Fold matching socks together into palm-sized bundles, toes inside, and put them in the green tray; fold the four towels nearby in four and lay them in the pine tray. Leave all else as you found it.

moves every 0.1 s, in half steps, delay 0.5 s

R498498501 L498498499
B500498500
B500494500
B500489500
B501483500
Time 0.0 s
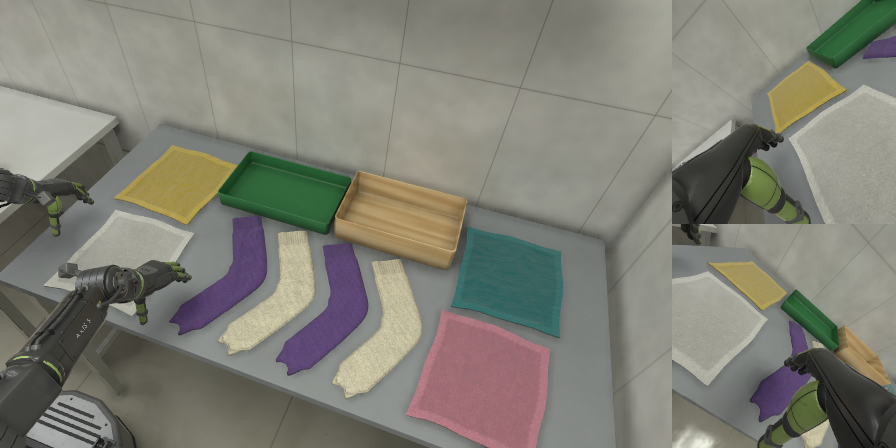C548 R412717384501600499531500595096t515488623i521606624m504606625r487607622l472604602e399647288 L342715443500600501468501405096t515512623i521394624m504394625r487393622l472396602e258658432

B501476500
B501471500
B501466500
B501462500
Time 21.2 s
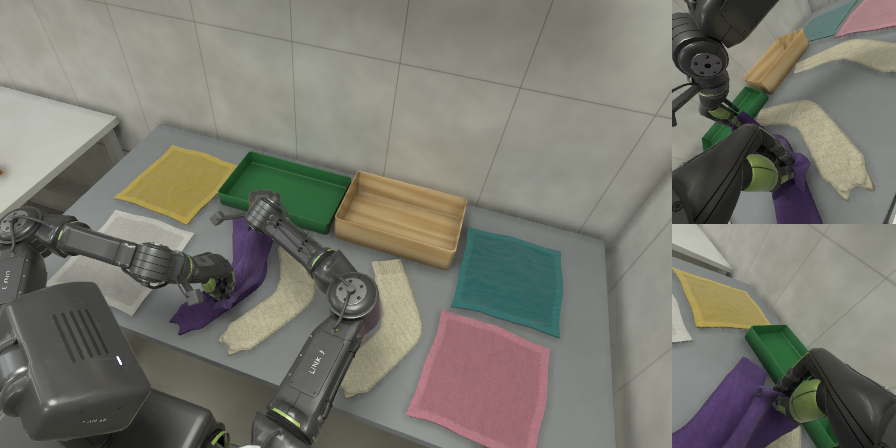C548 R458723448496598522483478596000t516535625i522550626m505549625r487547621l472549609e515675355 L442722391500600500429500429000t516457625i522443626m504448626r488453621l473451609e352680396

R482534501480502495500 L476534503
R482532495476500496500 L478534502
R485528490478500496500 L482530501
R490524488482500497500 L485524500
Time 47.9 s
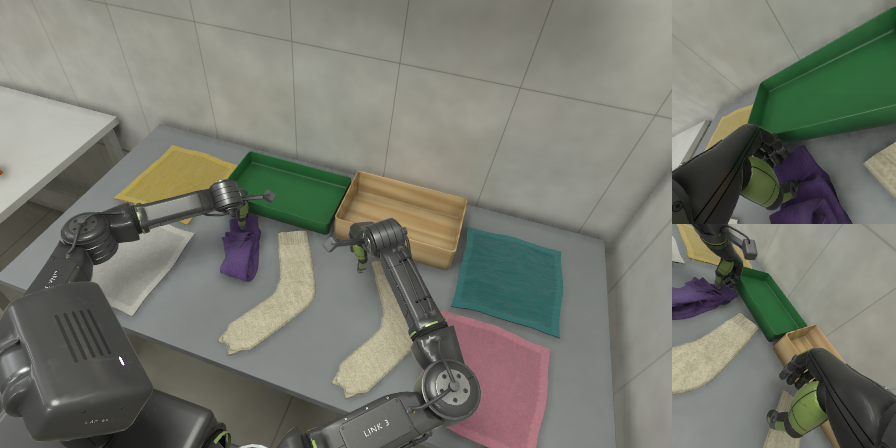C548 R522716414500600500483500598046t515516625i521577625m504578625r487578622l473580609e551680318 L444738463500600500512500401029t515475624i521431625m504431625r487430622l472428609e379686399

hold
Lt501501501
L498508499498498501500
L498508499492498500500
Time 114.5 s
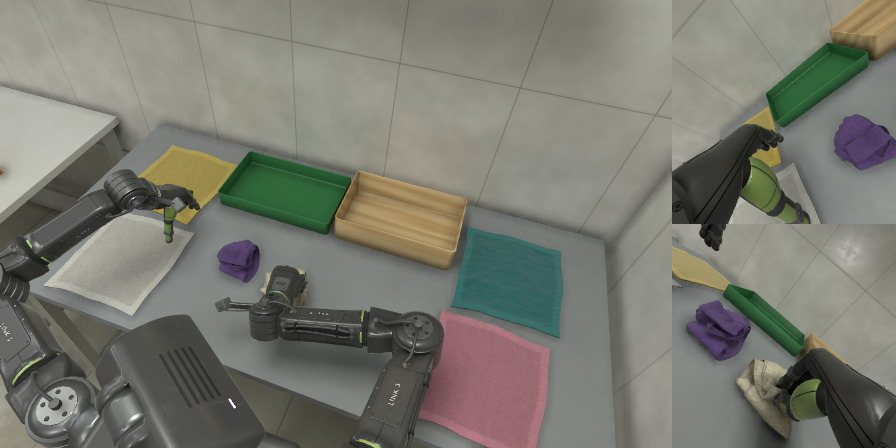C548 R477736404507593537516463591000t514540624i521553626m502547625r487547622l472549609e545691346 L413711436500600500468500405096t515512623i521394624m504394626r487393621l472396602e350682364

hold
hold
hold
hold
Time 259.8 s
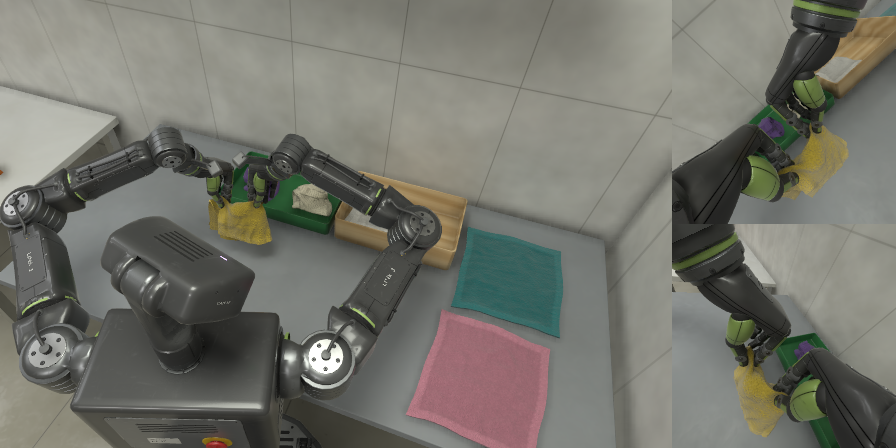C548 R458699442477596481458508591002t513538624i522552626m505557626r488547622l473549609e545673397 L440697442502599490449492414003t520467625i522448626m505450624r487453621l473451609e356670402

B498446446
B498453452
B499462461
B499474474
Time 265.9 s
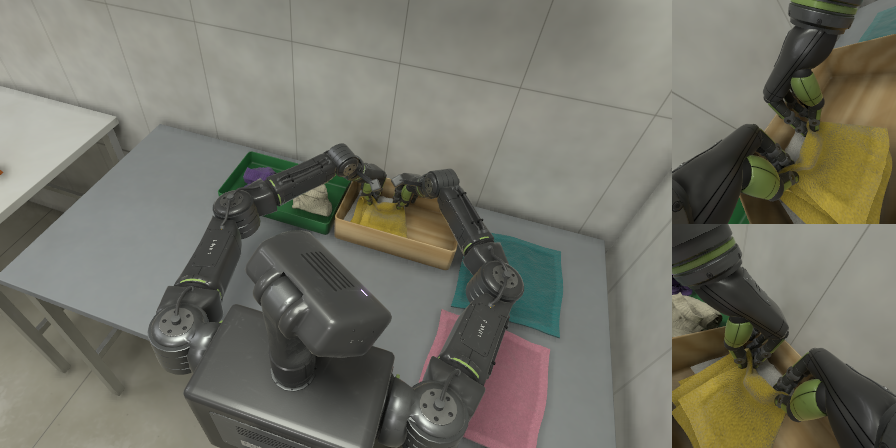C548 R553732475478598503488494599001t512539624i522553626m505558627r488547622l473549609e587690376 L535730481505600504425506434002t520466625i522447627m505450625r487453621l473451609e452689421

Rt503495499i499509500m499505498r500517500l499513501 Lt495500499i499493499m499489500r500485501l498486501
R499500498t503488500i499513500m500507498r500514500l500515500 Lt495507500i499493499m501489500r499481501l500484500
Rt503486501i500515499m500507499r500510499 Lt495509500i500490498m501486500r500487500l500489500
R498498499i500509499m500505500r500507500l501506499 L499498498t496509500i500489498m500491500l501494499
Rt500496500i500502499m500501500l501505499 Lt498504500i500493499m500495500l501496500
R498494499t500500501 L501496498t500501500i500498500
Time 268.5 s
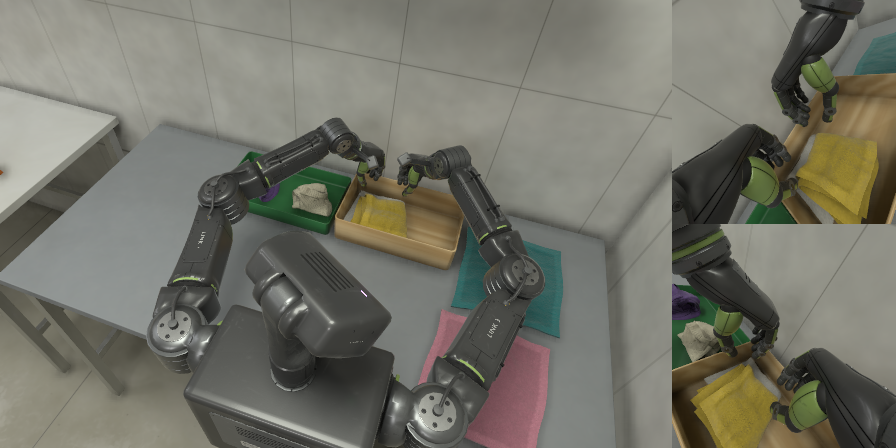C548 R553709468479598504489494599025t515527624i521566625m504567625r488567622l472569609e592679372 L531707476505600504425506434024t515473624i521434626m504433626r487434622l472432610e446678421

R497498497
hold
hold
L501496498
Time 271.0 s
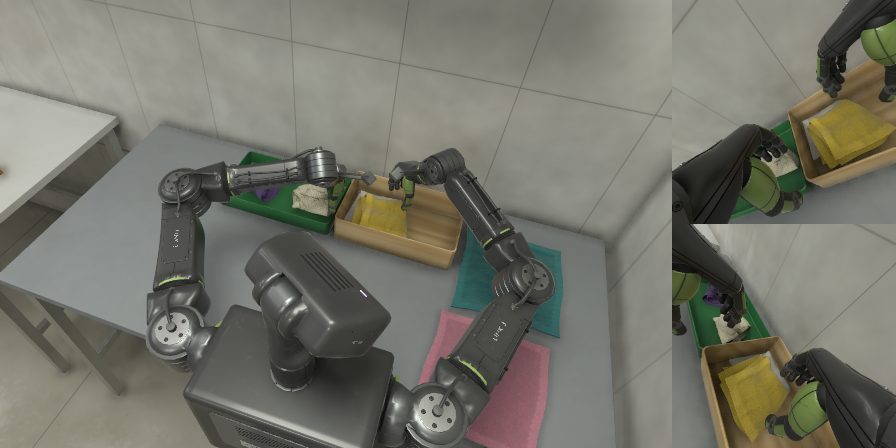C548 R549709459491600501469496595057t515511624i521583626m504583625r488584622l472585609e596678369 L508707455502600504484504401058t515490624i521417625m504417626r487417622l472414609e427672419

R493500496501494496500 L482498474498482501500e499490498
R493498496 L483498476499484502500e503482497
R493498498501496498500 L486500479499486502500e503482497
R495498497501496498500 L489500484500488500500e501488498
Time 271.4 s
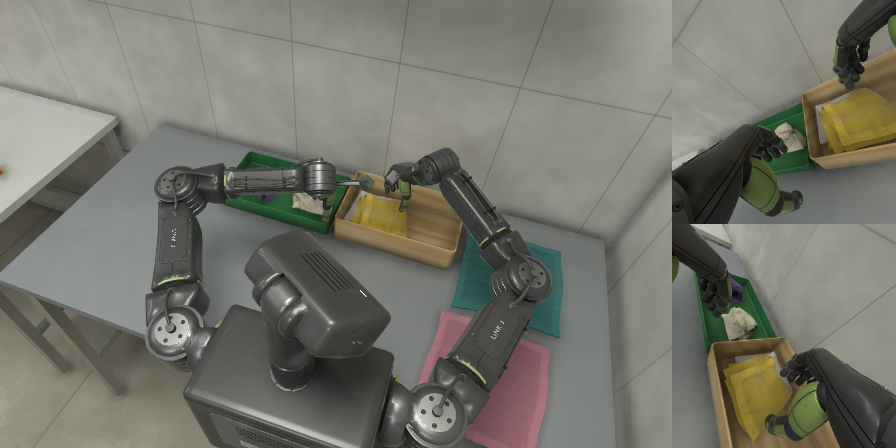C548 R547709458496600501463498593057t515511624i521583626m504583625r488584622l472585609e595678370 L501708448501600503504503400058t515490624i521417625m504417626r487417622l472414609e426670419

R498500499499498498500 L495498489e499492498
R498498499 L496498495500498500500
L499498498
hold
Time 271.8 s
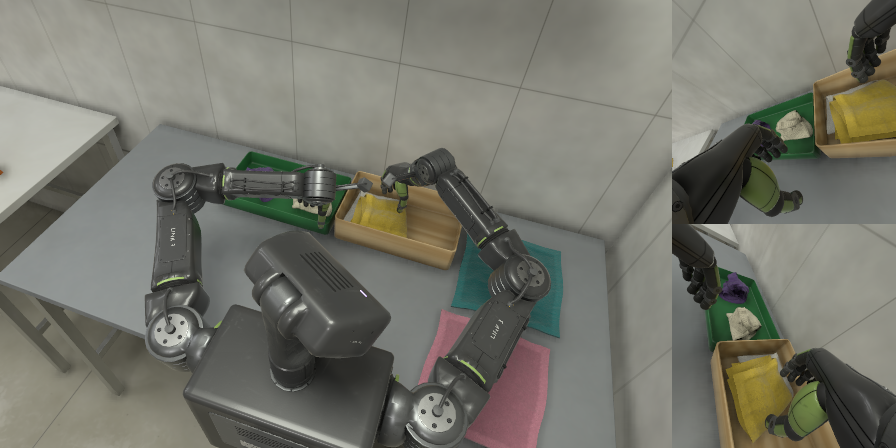C548 R545710458498600501460498591057t515511624i521583626m504583625r488584622l472585609e594678371 L497708443500600502518502402058t515490624i521417625m504417626r487417622l472414609e425668418

hold
hold
R501498498
hold
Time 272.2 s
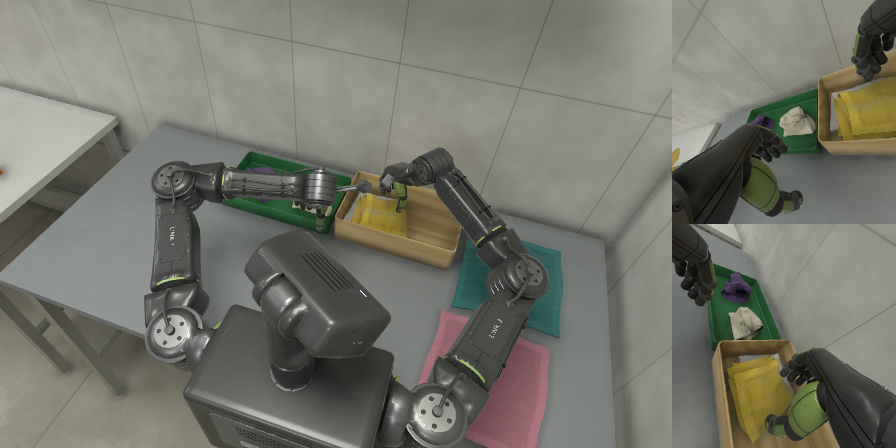C548 R545710458499600501458498591057t515511624i521583626m504583625r488584622l472585609e593678371 L496708441500600502522502402058t515490624i521417625m504417626r487417622l472414609e425666418

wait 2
B499500497
B496498489
R501498496 B491496478
R502496493 B486494466
B482493455
B479492446
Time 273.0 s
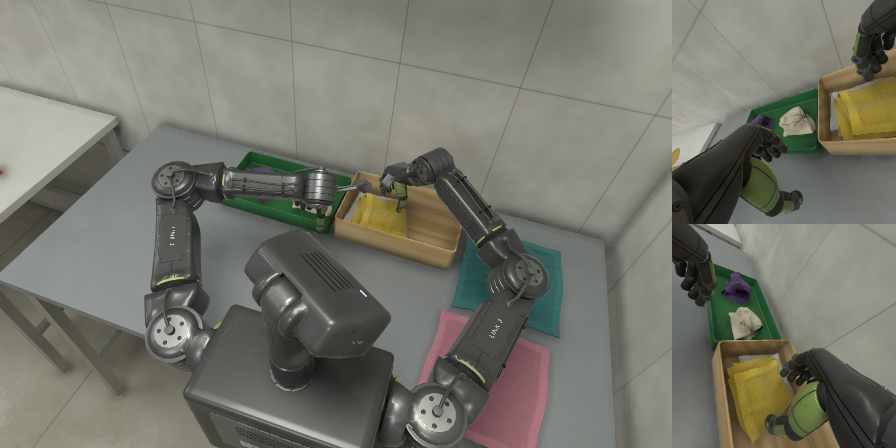C548 R545710458499600501458498591057t515511624i521583626m504583625r488584622l472585609e593678371 L497708441500600502522502402058t515490624i521417625m504417626r487417622l472414609e425666418

B476491438
B473490432
B471490427
B470489424
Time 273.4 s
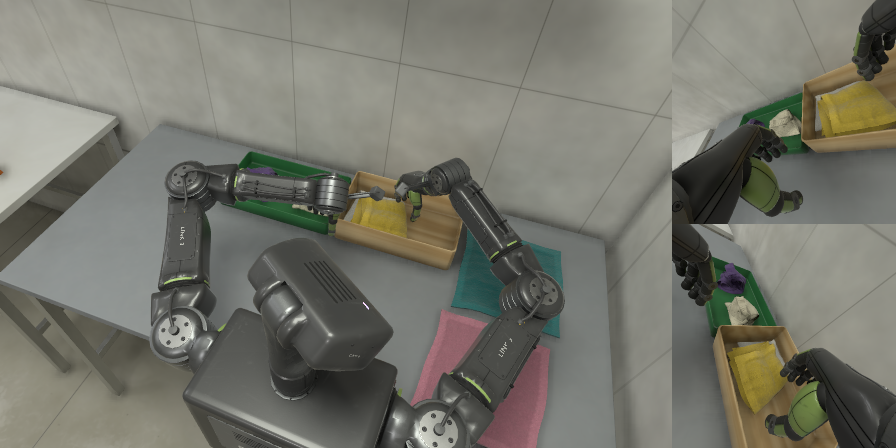C548 R556710448500600501466499594057t515511624i521583626m504583625r488584622l472585609e597678361 L507708436500600502514502401058t515490624i521417625m504417626r487417622l472414609e432666418

B470489422
B470489424
L498498501 B471490427
B473490431
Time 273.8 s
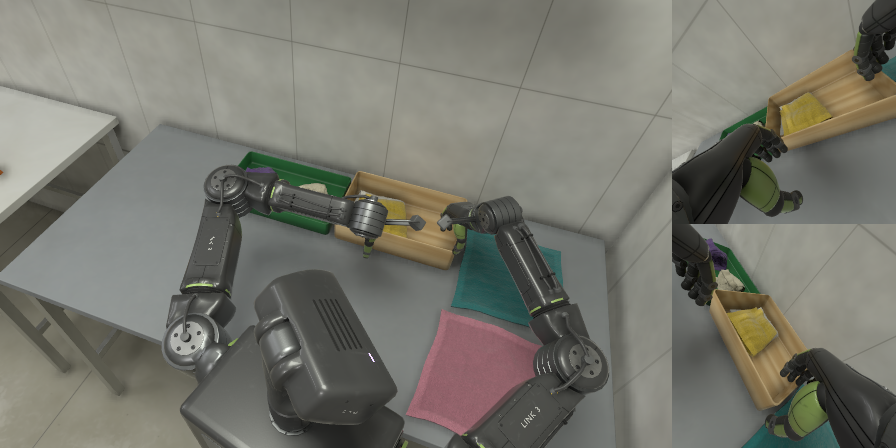C548 R581710421500600501484499599057t515511624i521583626m504583625r488584622l472585609e604678329 L530708418500600502495502400058t515490624i521417625m504417626r487417622l472414609e452666416

B476491437
B479492446
B482493455
B486494465
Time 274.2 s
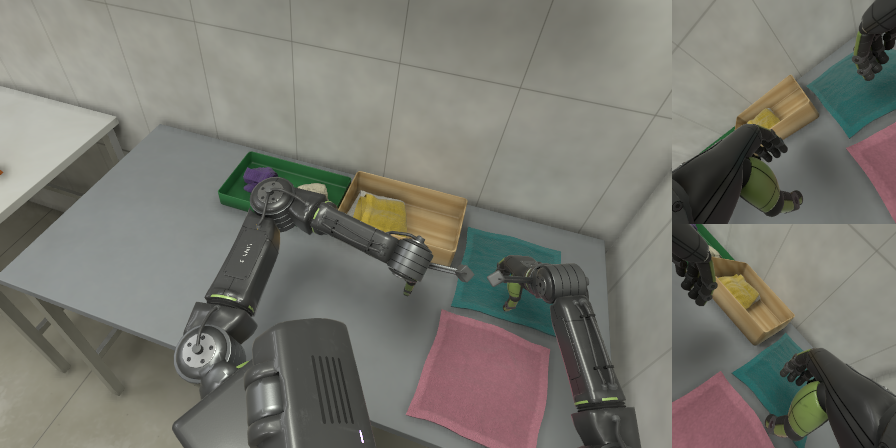C548 R603710382500600502508498600057t515511624i521583626m504583625r488584622l472585609e604678288 L553708392501600502472502404058t515490624i521417625m504417626r487417622l472414609e476666408

B491496476
B496498488
hold
hold
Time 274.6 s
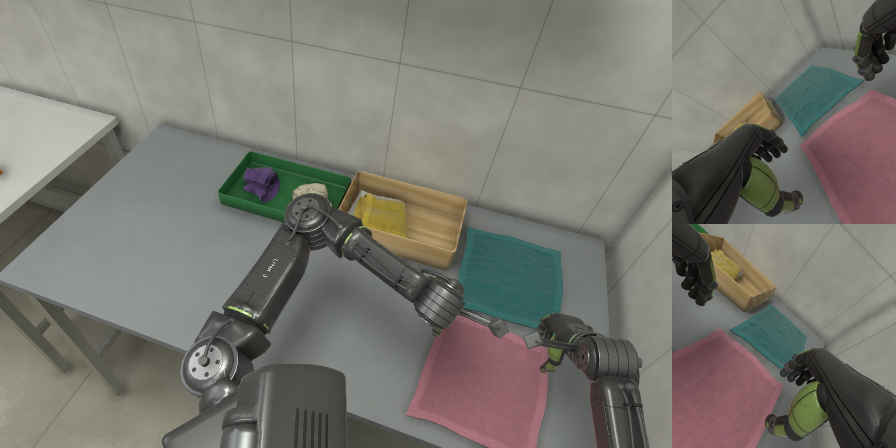C548 R613710350500600502526498597057t515511624i521583626m504583625r488584622l472585609e596678255 L565708368501600502455502411058t515490624i521417625m504417626r487417622l472414609e494666397

hold
L497496497500500500500
hold
hold
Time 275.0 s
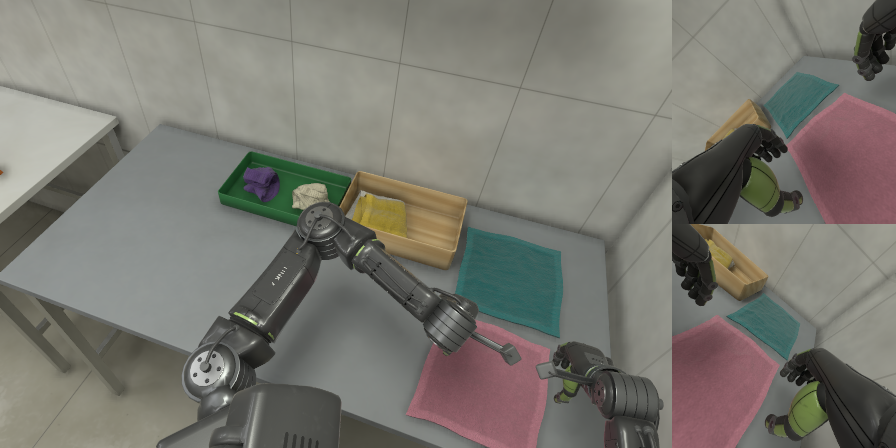C548 R616710338500600502532498595057t515511624i521583626m504583625r488584622l472585609e591678242 L569708359501600502449502414058t515490624i521417625m504417626r487417622l472414609e501666391

hold
R498502501 L498502501
R499518502 L496518501e498498501
R499538502 L497538503e496498501
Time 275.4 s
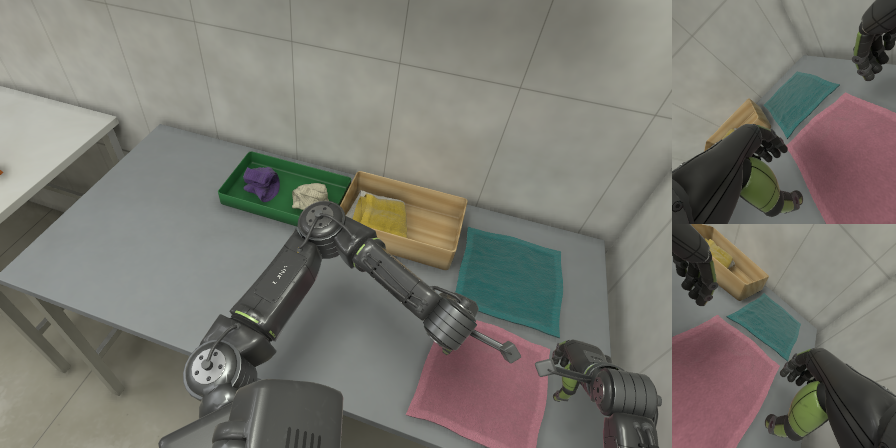C548 R615710339500600501532498595057t515511624i521583626m504583625r488584622l472585609e591678242 L569708360501600502449502414058t515490624i521417625m504417626r487417622l472414609e501666392

R499554504 L497554505e495510505
R499560504 L497560505500498500500
R499560504500498500500 L497560503
R499558504 L496558501
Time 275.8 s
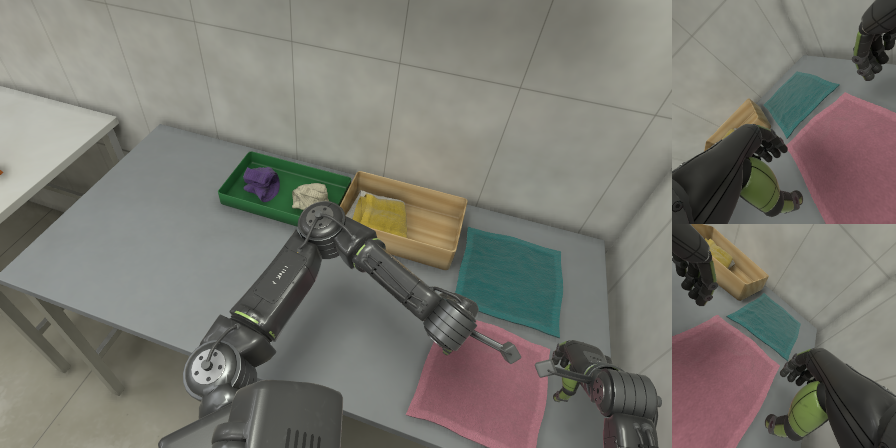C548 R616711339501600502532498595057t515511624i521583626m504583625r488584622l472585609e591678242 L569709360501600502449502414058t515490624i521417625m504417626r487417622l472414609e501666392

R499554502 L496554499
R498548501 L498548499
R498542499 L498542499
R499536498 L498538499
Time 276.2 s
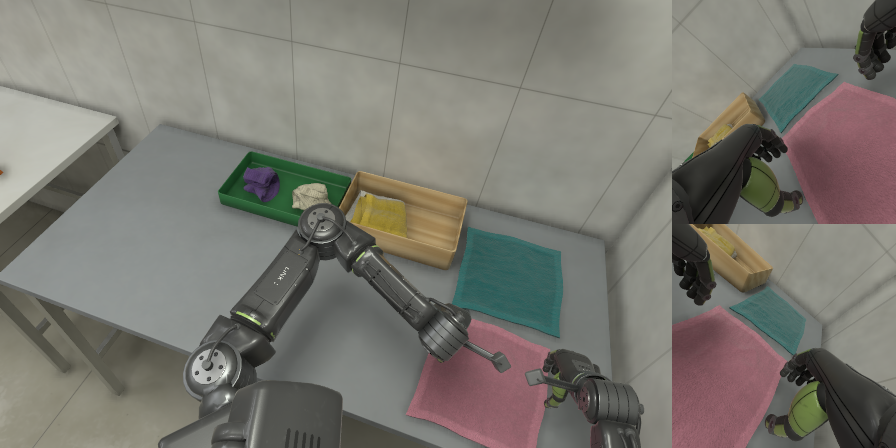C548 R616723340500600501532499595057t515511624i521583626m504583625r488584622l472585609e592683242 L569721361501600502450502413058t515490624i521417625m504417626r487417622l472414609e501669392

R499532498 L498534499e504512499
R499528498 L499526498
R498522499e499508502 L499520498
R498514499e499500498 L498516499
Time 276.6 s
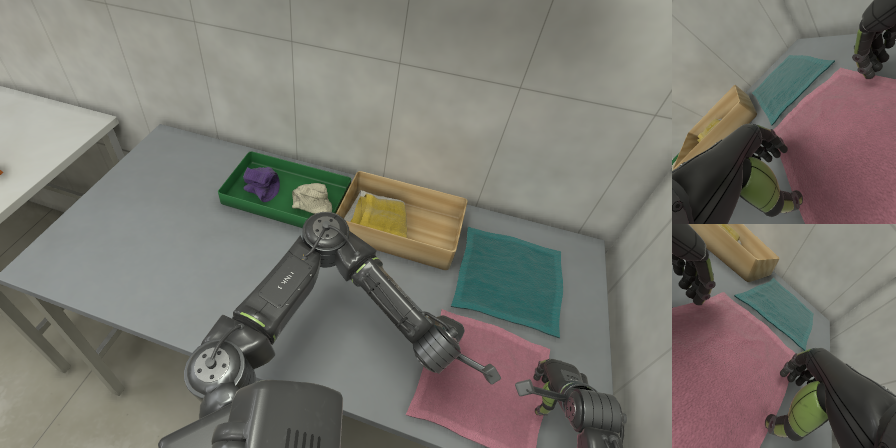C548 R616735341500600501531499595057t515511624i521583626m504583625r488584622l472585609e591690243 L568733362501600502450502413058t515490624i521417625m504417626r487417622l472414609e501676393

R498506499e500500500 L498508501
hold
R500502500
hold
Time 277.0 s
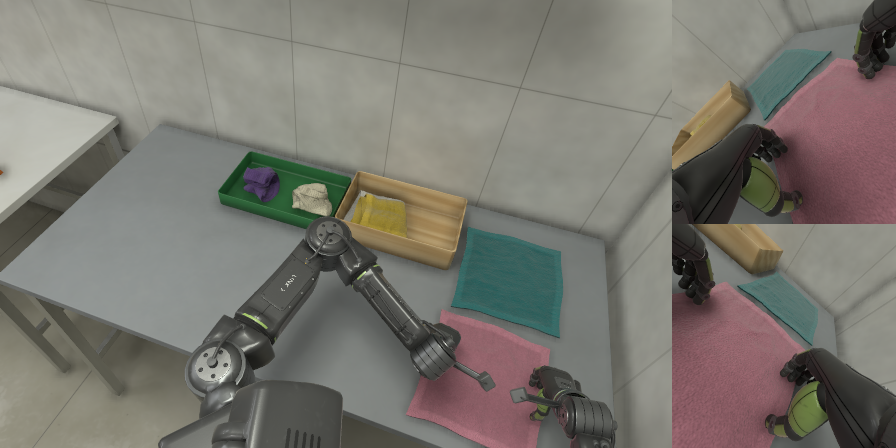C548 R616742341500600501531499595057t515511624i521583626m504583625r488584622l472585609e591694242 L568740361501600502450502413058t515490624i521417625m504417626r487417622l472414609e502679393

Rt500506500i500495500m500495500r500495500l500494500 Lt500494500i500505500m500505500r500505500l500506500
hold
Rr500495500l500494500 Li500505500m500505500r500505499l500506500
Rt500505500i500495500m500496500r500495500l500494500 Lt500495500i500505500m500505500r500505499l500506500
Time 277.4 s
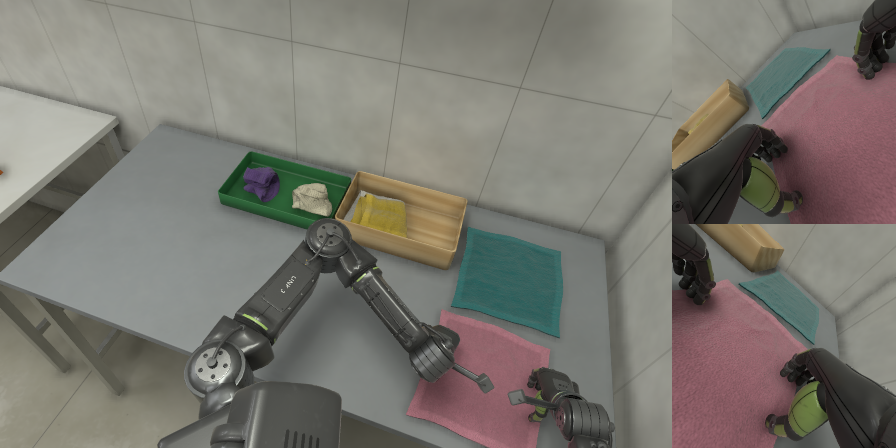C548 R616743341501600501531498595057t515511624i521583626m504583625r488584622l472585609e591694242 L568741361501600502450502413058t515490624i521417625m504417625r487417622l472414609e502680393

Rt500504500i500495500m500496500r500495500l500494500 Li500505500m500505500r500505500l500506500
Rt500504500i500495500m500496500r500495500l500494500 Lt500496500i500505500m500505500r500505500l500506500
Rt500504500i500494500m500496500r500495500l500494500 Lt501495500i500505500m500505500r500505500l500506500
Rt500504500i500494500m500496500r500495500l500495500 Li500505500m500505500r500505500l500506500
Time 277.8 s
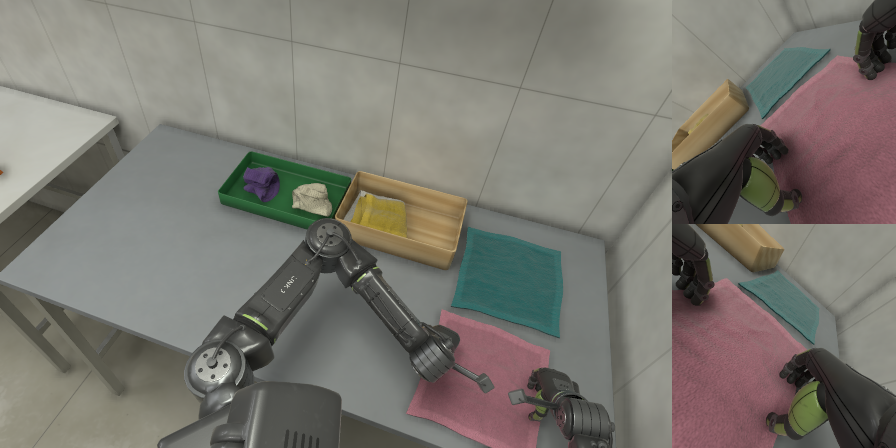C548 R616743341500600501531499595050t515514624i521579626m504579625r488579622l472580609e591694243 L568741361501600502450502413051t515487624i521421625m504421625r487421622l472420609e502680393

Rt500505500i500494500m500496500r500494500l500495500 Lt501495500i500505500m500505500r500505500l500505500
Rt501500500i500494500m500496501r500494500l500495500 Lt500495500i500505500m500505500r500505500l500505500
Rt500499500i500494500m500496501r500494500l500495500 Lt500494500i500505500m500505500r500505500l500505500
Ri500494500m500495500r500494500l500495500 Lt500494500i500505500m500505500r500505500l501505500
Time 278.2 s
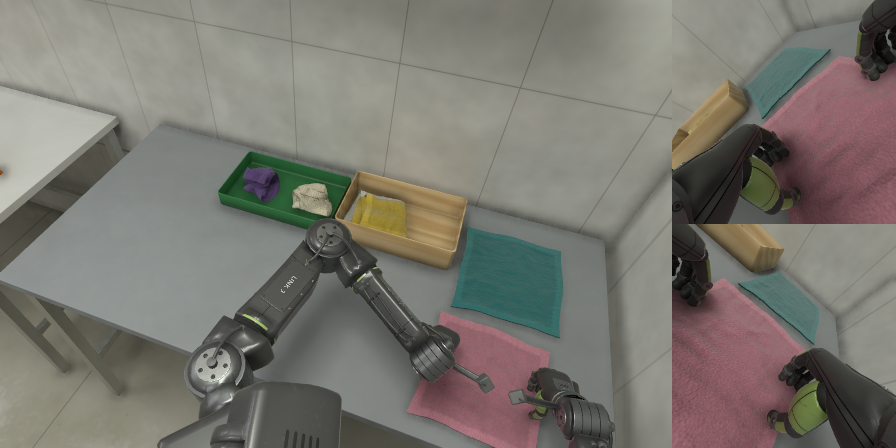C548 R616743341500600501531499595043t515517624i521574626m504575625r488574622l472573609e591694243 L569741361501600501450502413044t514485624i521426625m504426625r487427622l472427609e502680393

Ri500493500m500494500r500494500l500495500 Lt500494500i500505500m500505500r500505500l501505500
Ri500493499m500494499r500494500l500495500 Lt501494500i500505500m500505500r500505500l500505500
Ri500493499m500495500r500494500l500495500 Lt501493500i500505500m500505500r500505500l500505500
Ri500493499m500495500r500494500l500495500 Lt501493500i500505500m500505500r500505500l500505500
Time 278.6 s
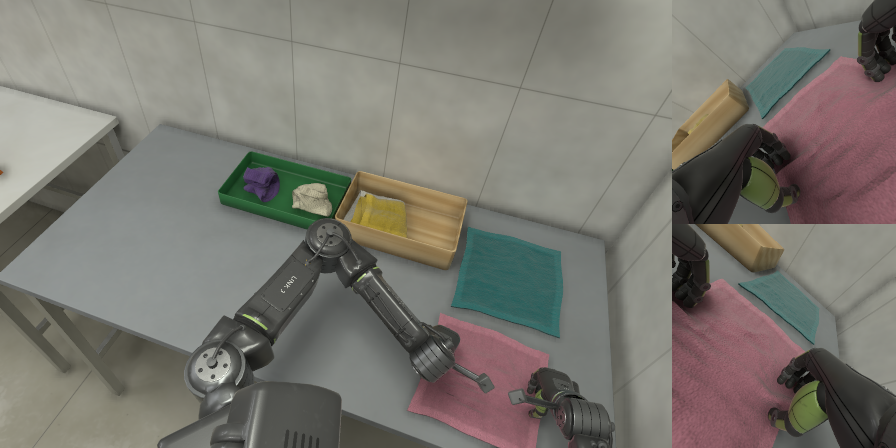C548 R616743341500600501531499595035t515519624i521567626m504570625r488567622l472567609e591694243 L569741361501600501450502413034t515481625i521432625m504432625r487433621l472433609e502680393

Rm500496500r500494500l500495500 Lt500493500i500506500m500505500r500505500l500505500
Ri500495500m500495500r500494500l501495500 Lt500493500i500506500m500505500r500505500l500505500
Ri500495500m500495500r500494500l501495500 Lt500493500i500506500m500505500r500505500l500505500
Ri499495500r500494499l500495500 Lt500492500i500506500m500505500r500505500l500505500
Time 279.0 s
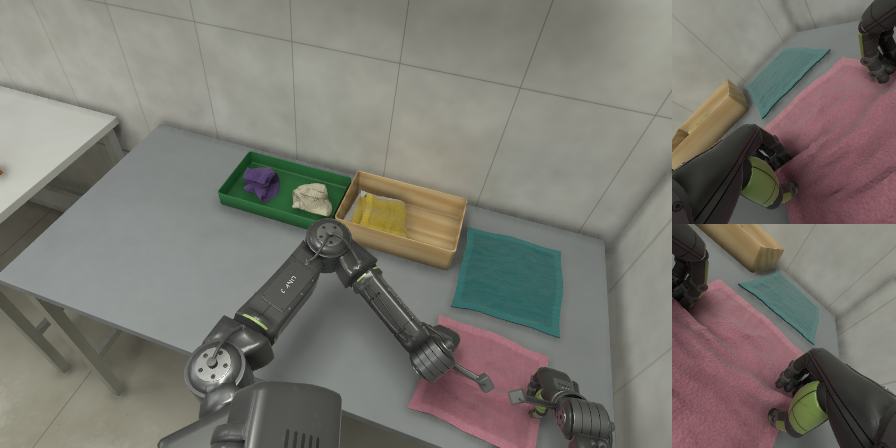C548 R616743341500600502531498595028t515518624i521560626m504563625r488559622l472560609e591694243 L569741361501600501450502413023t515476625i521437626m504438625r487439622l472440609e502680393

Ri499494499m500496500l500495500 Lt500491499i500507499m500505500r500505500l500505500
Ri500494499m500496500 Lt500496499i500508499m500506500r500505500
Rm500496500r500499500 Li500507498m500506499r500504500
Rm500496500 Li499503499m500507499
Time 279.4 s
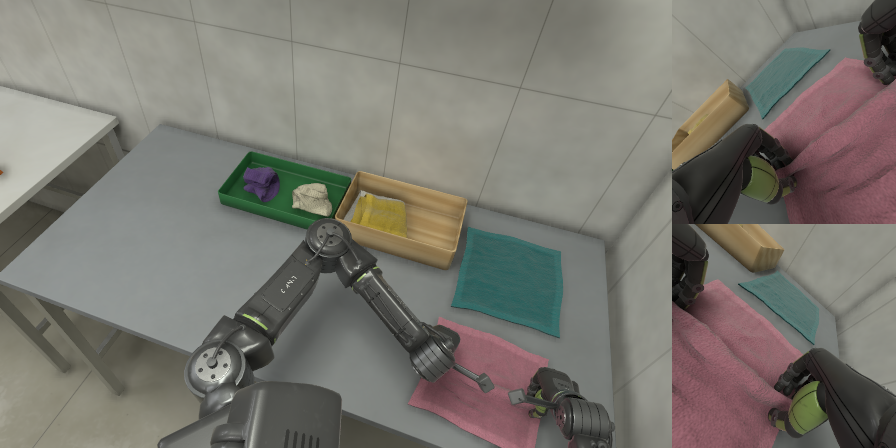C548 R616743341500600501531498595022t515519624i522554626m504557625r487552622l472554609e591694243 L569741361501600501450502413011t515469625i521443626m504443625r487445622l472446609e502680393

Rm500496500 Lt501481495i499508497m500504498
Rt501512499i499498499m499500500 Lt503468488i498514494m500506496
Rt502525495i499492497m500497498 Lt505458481i498519491m501509494
Rt503536489i498487493m500494496
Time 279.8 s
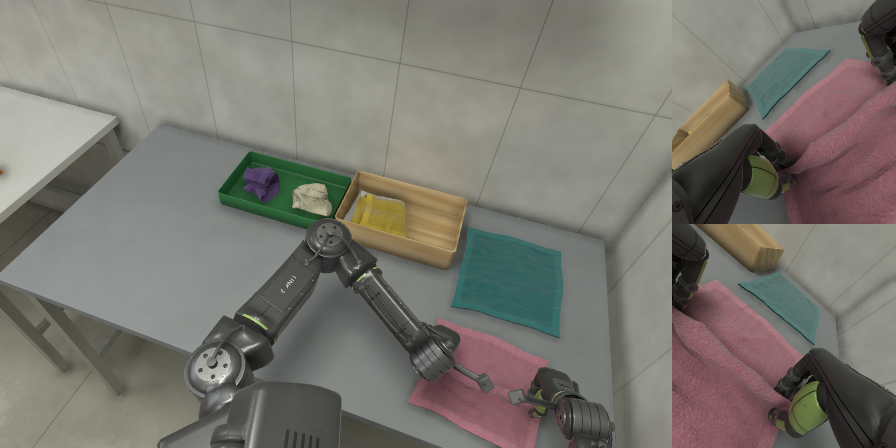C548 R616743341500600502531498595016t515519624i521549625m504552625r487547621l472549609e591694243 L569741361501600502450502413006t515468626i522448626m504447626r487451622l472451609e502680393

Rt503536487i498486493m501492496
Rt503533487
Rt503533487m501493497 Li498521490
Rt503534486m500492497
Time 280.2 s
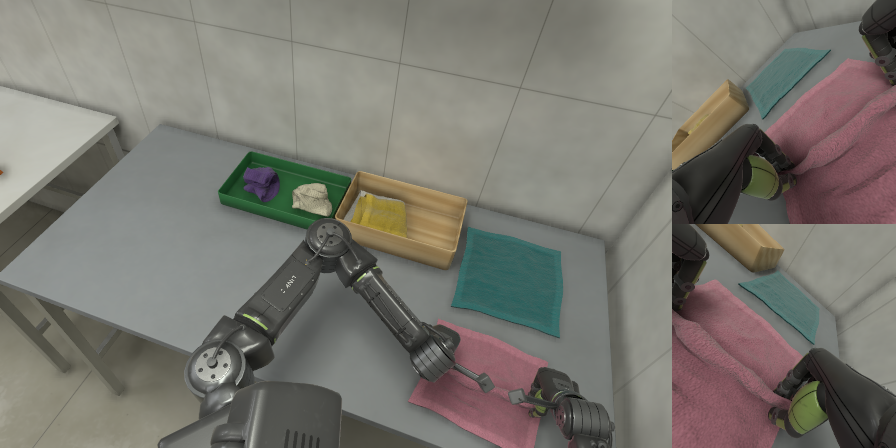C548 R616743341500600501531499595008t515523624i521543623m504548625r487547621l472549609e591694243 L569741361501600501450502413002t515467626i521450625m504449626r487453622l472451609e502680393

Ri498483491
Rm500492496
Rt503535485
hold
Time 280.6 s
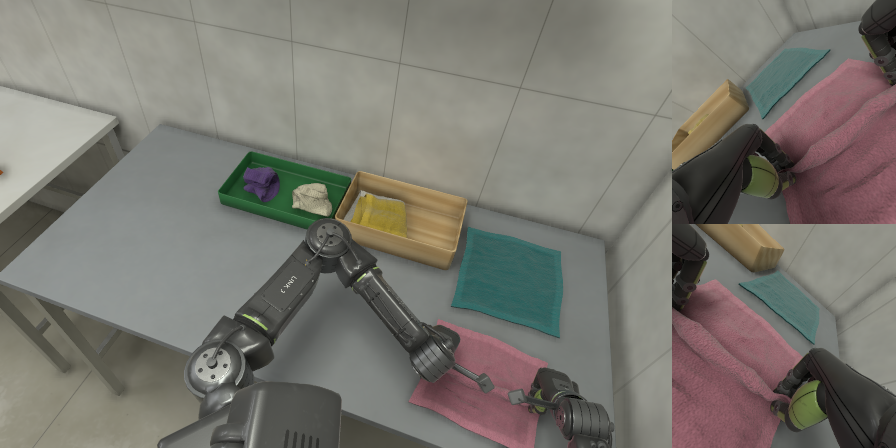C548 R615743341500600501531499595002t516529624i521546624m505546624r487547621l472549609e591694243 L569741361501600502450502413001t515465625i521448626m505449626r487453622l472451609e503680393

hold
hold
hold
hold
hold
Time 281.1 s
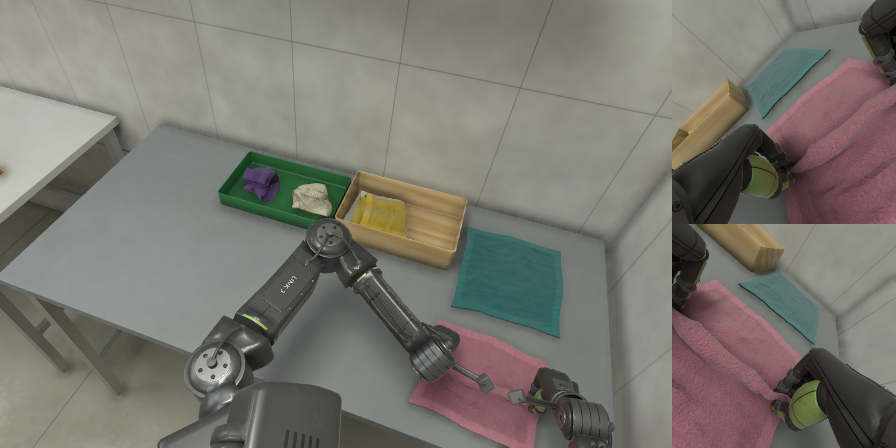C548 R616743341500600501531499595001t516530624i521547624m504545624r487547621l472549609e591694243 L569741361501600502450502413001t515465625i521448626m505449626r487453622l472451609e502680393

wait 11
R499488498 L496492501
R499476498 L496478501
R499460498 L498464501
R498450499 L498452499
R498446499 L498446499
R498444499 L498442499
R498444499498500501500 L499444498496500501500e495466497
R498442499496500501500 L500444500e495468497
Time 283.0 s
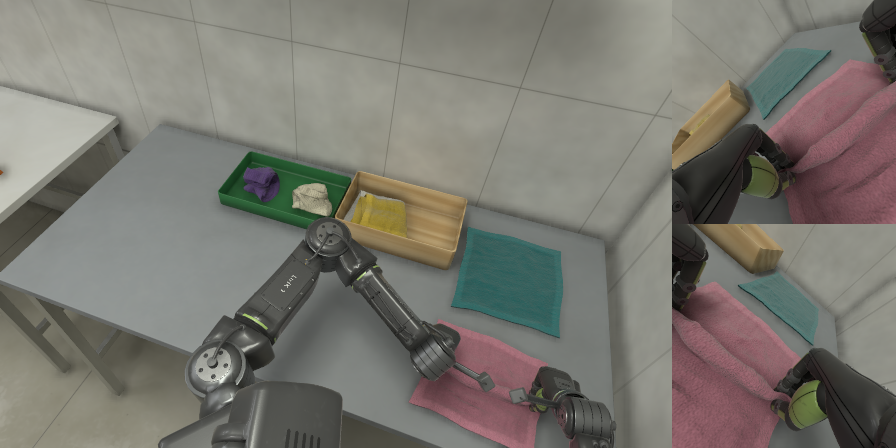C548 R616741341500600501531499595001t516530624i521547625m504545624r487547621l472549609e591693243 L568740362501600502450502413001t515464625i521448626m505449626r487453622l472451609e502679393

R498442499494500502500 L498442501494498502500
R496444499494500502500 L496444499495500504500
R493444498492498502500 L493444498493500504500
R490446494491498505500 L491444496493500504500
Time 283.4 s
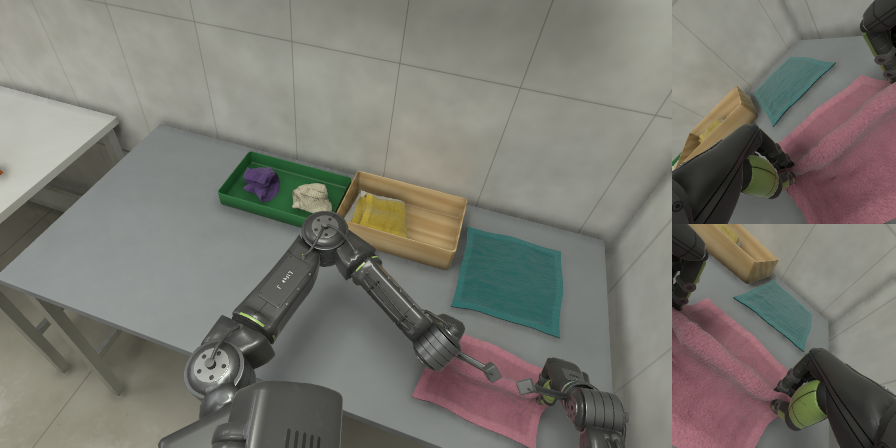C548 R616730341500600501531498595001t516530624i521547625m504545624r487547621l472549609e592688243 L568729361501600502450502413001t515464625i521448626m505449626r487453622l472451609e501674393

R479452493491500505500 L480452495492500502500
R467460493492500502500 L466462491490498503500e474472505
R458472491492498502500 L459472489493498504500e470464504
R459480489492498502500 L459478489495500504500e473476506
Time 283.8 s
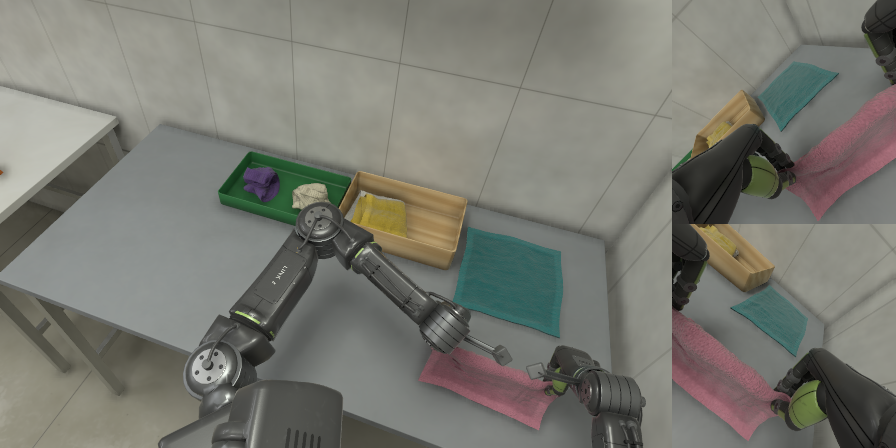C548 R615718341499600498531502595001t516530624i521547625m504545624r487547621l472549609e591682245 L568717361499600498450498413001t515464625i521449626m505449626r487453622l472451609e499668393

R464486490495500504500e499482496 L463484488495500504500e479490506
R471490492497500503500 L470488490e483496507
R482494495 L482494495496500501500e490498503
L493496498498500501500
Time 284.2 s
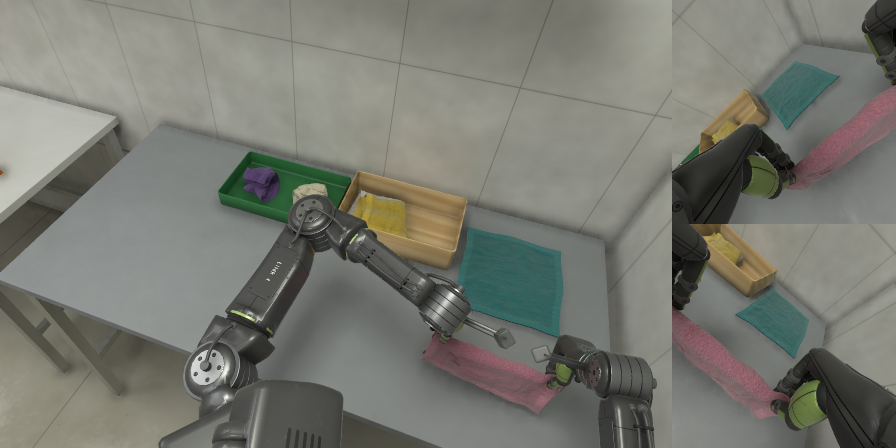C548 R611708339496600492530509595001t516530624i521547624m504545624r487547621l472549609e590675248 L564707360497600491451491413001t515464625i521449626m505449626r487453622l472451609e496663394

R499498498
hold
hold
hold
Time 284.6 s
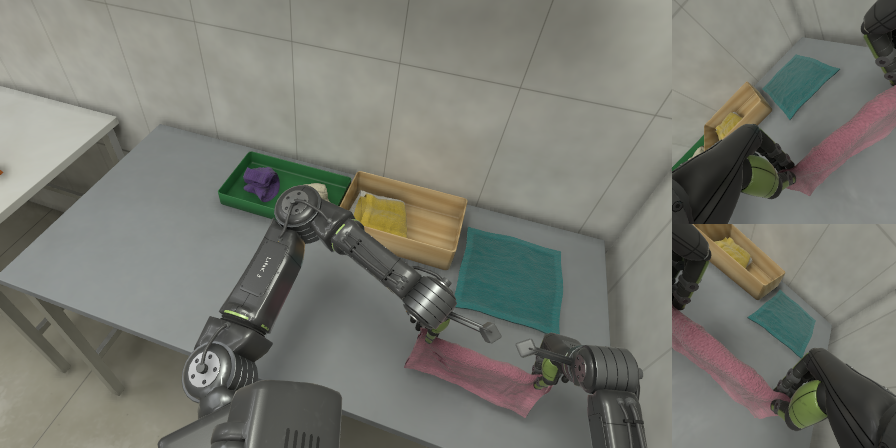C548 R603705338495599488529513595001t516530624i521547624m504545624r487547621l472549609e590672247 L556703358495599488451487414001t515465625i521449626m505449626r487453622l472451609e491659395

hold
hold
hold
hold
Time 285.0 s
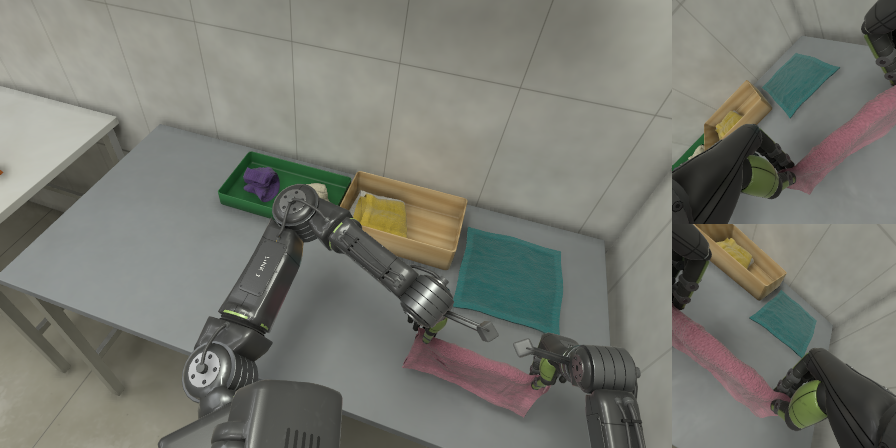C548 R603705337494599487529514595001t516530624i521547624m504545624r487547621l472549609e590672247 L555703358495599487452486414001t515465625i521449626m505449626r487453622l472451609e490659395

hold
hold
hold
hold
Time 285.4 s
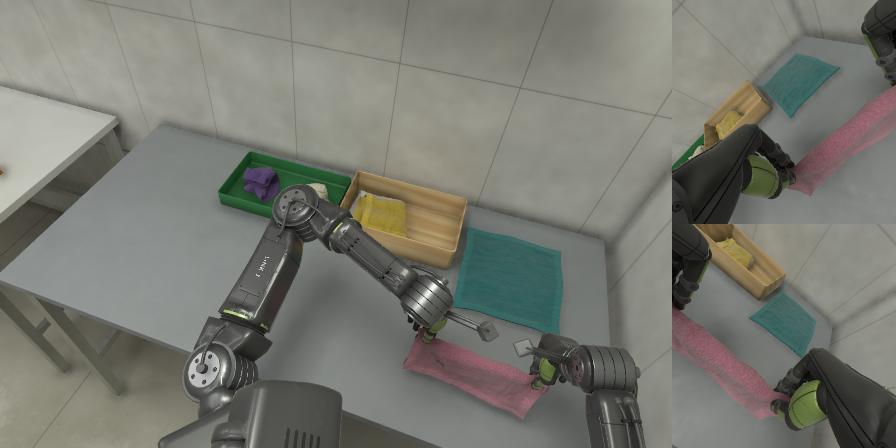C548 R602705337494599487529514595001t516530624i521547624m504545624r487547621l472549609e590672247 L555703358495599487452486414001t515465625i521449626m505449626r487453622l472451609e490659395

hold
hold
hold
hold
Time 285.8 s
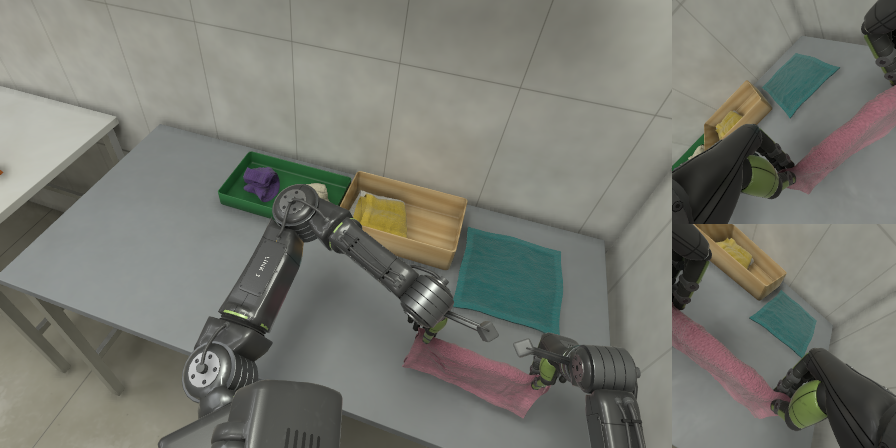C548 R603705337494599487529514595001t516530624i521547624m504545624r487547621l472549609e590672247 L555703358495599487452486414001t515465625i521449626m505449626r487453622l472451609e490659395

hold
hold
hold
R479498493498500501500 L479498493e486490502
